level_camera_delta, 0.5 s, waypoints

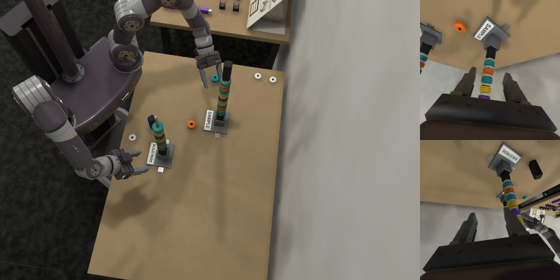R -197 1295 441, 61 71 35, -49 1 87, 60. L 70 1375 823, 26 68 -69, 93 0 36, 60. Base. Camera 1568, 4 93 38, 100 -4 0

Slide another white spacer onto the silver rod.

R500500500 L631574607501440500500 B500500500
